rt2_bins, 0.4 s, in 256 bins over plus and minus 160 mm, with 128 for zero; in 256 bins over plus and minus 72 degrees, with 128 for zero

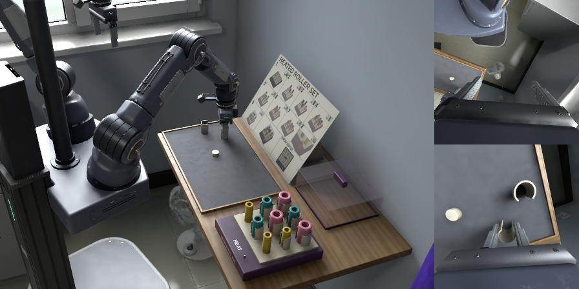R 561 -65 29, 0 0 -100, 58 81 0, 33. L 282 258 370, 0 0 -100, 0 100 0, 110. Base. Camera -458 -1268 1161, 51 62 -60, 78 -62 2

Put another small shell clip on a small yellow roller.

0 128 128 128 129 128 128 206 128 128 128 128 128 128 0 128 128 128
